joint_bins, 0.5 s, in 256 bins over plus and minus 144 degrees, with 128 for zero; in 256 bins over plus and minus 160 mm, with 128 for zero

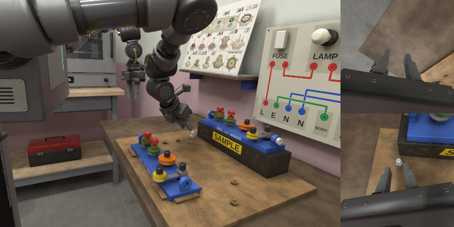R joints 106 1 -124 109 -44 -37 -17, 564 22 64, 61 29 -74, 47 -88 5, 28. L joints 126 42 -124 137 -66 12 -141, 390 284 135, 0 0 -100, 63 -77 0, 33. Torso joints 718. Camera 271 -692 316, 29 92 -26, 96 -29 5

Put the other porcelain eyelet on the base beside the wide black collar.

126 129 128 126 130 126 128 65 128 128 128 128 128 128 128 78 128
